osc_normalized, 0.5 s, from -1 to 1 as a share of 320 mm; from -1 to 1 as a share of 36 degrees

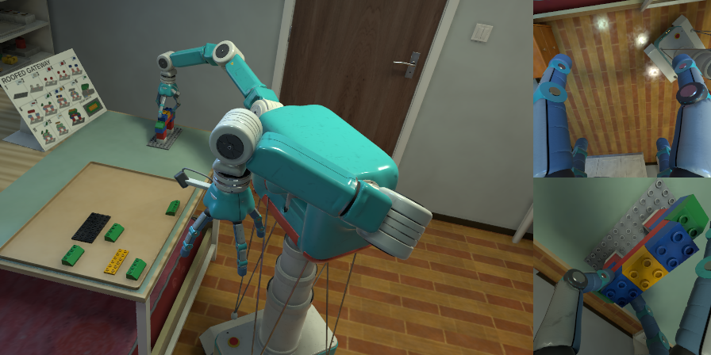R 215 -805 880, -1 1 -100, 80 -60 -1, 27, tips 0 -20 123, 98 0 107, 0 20 123, -98 0 107. L 451 315 1179, 0 0 -100, 1 -100 0, 126, tips 0 73 123, 73 0 123, 0 -73 123, -73 0 123. Base. Camera 709 817 1702, -45 -70 -55, -88 46 14

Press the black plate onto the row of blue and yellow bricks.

[0.000, 0.000, 0.000, 0.000, 0.000, 0.000, -1.00, 0.000, -0.133, -0.007, -0.005, 0.000, 0.005, 0.000, 0.152, -0.001, 0.003, 0.000, 0.004, 0.000, 0.000, 0.000, 0.000, 0.000, 0.000, -1.00, 0.000, 0.000, 0.000, 0.000, 0.000, 0.000, 0.000, 0.000, 0.000, 0.000, 0.000, 0.000, 0.000, 0.000, 0.000]
